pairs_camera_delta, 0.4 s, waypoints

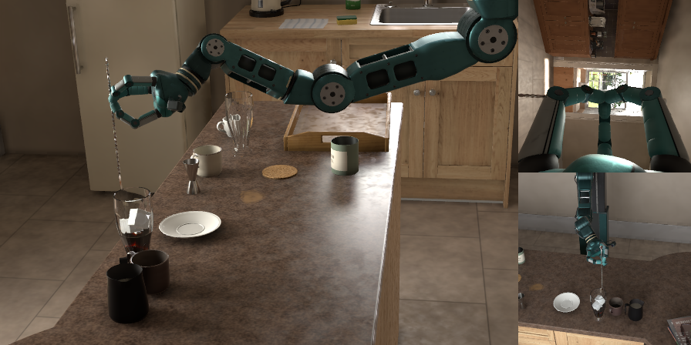R -305 -144 1759, -96 18 -22, -21 -97 9, 1, tips 0 -8 137, 7 4 137, -10 6 137. Camera 902, -5 -93 -37

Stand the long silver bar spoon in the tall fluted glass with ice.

position x=+3 y=+76 z=+29 rotation rx=+0.9 ry=-1.4 rz=-1.8 grip=-1 thumb thumb_x=+0 thumb_y=+3 thumb_z=-2 index index_x=-4 index_y=-2 index_z=-3 middle middle_x=+6 middle_y=-3 middle_z=-3
